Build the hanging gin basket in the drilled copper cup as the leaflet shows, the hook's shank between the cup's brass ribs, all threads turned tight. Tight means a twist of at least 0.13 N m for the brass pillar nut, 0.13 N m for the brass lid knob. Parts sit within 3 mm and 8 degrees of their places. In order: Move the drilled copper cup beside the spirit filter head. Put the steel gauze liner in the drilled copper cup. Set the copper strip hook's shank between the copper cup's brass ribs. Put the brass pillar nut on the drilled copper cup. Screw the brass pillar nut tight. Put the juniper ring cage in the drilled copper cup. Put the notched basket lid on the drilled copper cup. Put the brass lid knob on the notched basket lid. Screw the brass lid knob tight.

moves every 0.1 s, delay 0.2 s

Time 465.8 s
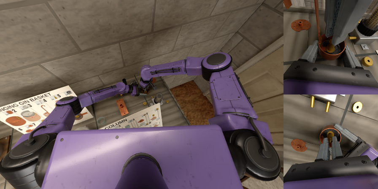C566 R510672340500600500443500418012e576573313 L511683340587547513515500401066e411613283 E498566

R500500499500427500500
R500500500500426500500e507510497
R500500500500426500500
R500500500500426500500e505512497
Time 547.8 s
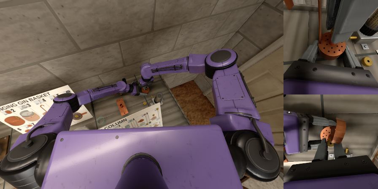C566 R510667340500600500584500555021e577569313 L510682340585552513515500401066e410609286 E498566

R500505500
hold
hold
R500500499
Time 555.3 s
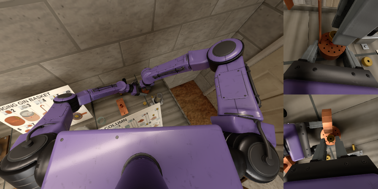C566 R510667339497599515593497536027e575560313 L510682340585552513515500401066e410610285 E498566

R500502502502439491500
R500505504501455493500
R500508505501474496500
R499510504
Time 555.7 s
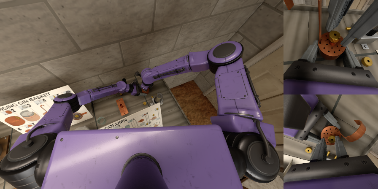C566 R510668339497599515541487590027e576562313 L510682340585552513515500401066e411610285 E498566

R499508502
hold
hold
hold
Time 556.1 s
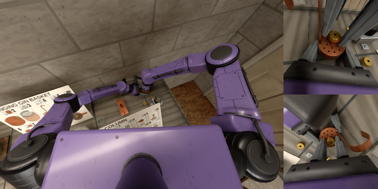C566 R510670340497599515519485597027e575565313 L510682340585552513515500401066e411610285 E498566

hold
R500500500500500500492
hold
R500500499
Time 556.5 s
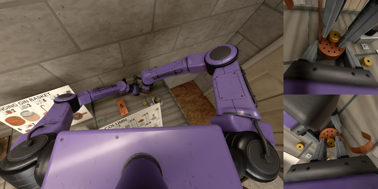C566 R510671340497599516519485597025e575565313 L510682340585552513515500401066e411610285 E498566

hold
R500500499499512502500
R500500499499533505500e500501500
R500500499498553509500
R500500499498567511500
R500500499498572512500e497494500
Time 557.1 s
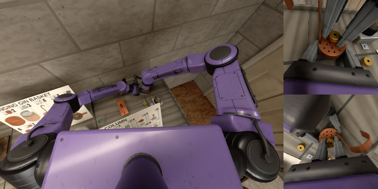C566 R510671340497599515528486595022e575565313 L510682340585552513515500401066e411610285 E498566

R500500499498574511500
R500500499498575511500e496494500
R500500500498575511500
R500500500498576512500e496494500
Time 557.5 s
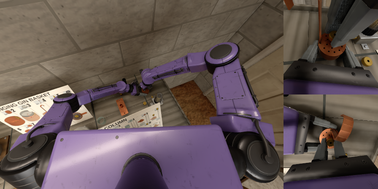C566 R510670340497599515584494554022e574563313 L510681340585552513515500401066e410609286 E498566

R500499500498575512500
R500499500498575512500e496494500
R500499500498575512500
R500500500498575512500
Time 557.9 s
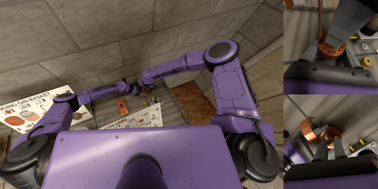C566 R510670340497599516597506478022e572561313 L510681340585552513515500401066e410609286 E498566

R500500500498575512500e492492500
R500500500498574512500
R501500500498574512500e492494500
R501500500498574512500
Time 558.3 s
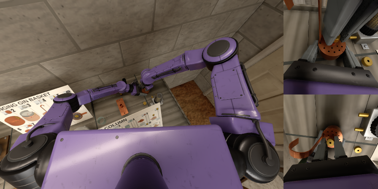C566 R510670340497599516552515416022e570558313 L510682340585552513515500401066e410609286 E498566

R501500499498575512500e491491499
R501500499498575512500
R501500499498575511500e489492499
R500500499497574511500
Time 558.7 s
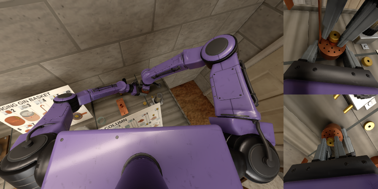C566 R510670340497599516476515404022e567556313 L511682340585552513515500401066e410609286 E498566

R500500499497574512500
R500500499498574512500e485487497
R500499499498575512500
R500499499498575511500e482487496
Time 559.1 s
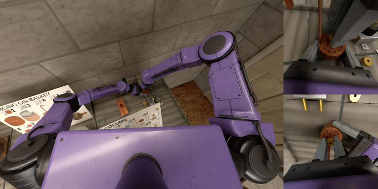C566 R510670340497599516414506449022e564553313 L510682340585552513515500401066e410609285 E498566

R500499499498575512500
R500499499498575512500e480487495
R500499499498574512500
R500500499498574512500
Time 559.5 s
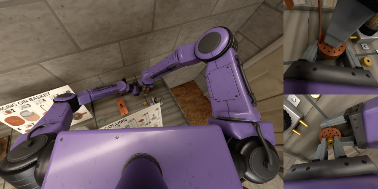C566 R510670340498599516403494525022e558549311 L511682340585552513515500401066e410609286 E498566

R500500499498574512500
R500500500498563510500
R500499500499542507500
Re485494494
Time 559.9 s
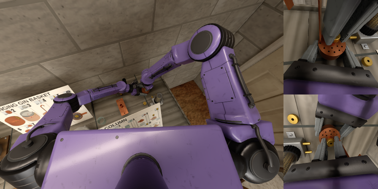C566 R510671340497599515451485586022e550545309 L510682340585552513515500401066e410610286 E498566

hold
hold
R500499500500501500500
hold
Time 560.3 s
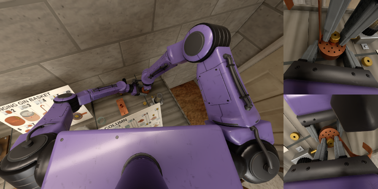C566 R510671340497599515485485598022e545543307 L510682340585552513515500401066e410610285 E498566

hold
hold
R500499499501500500510
R500499499501500500505
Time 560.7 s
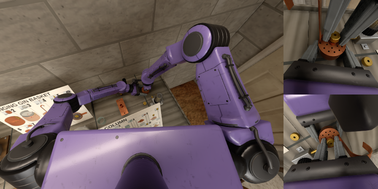C566 R510671340497599515486485598022e545543307 L510682340585552513515500401066e410610285 E498566

hold
R500500500500500500500
R500498500
R501493499
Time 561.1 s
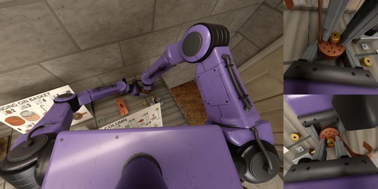C566 R510670340497599516486484598027e544543307 L510682340585552513515500401066e411610286 E498566

R501490497500496499500
R501490496500490498500
R501493495501475496500e512497502
R500497496501456493500e520503506
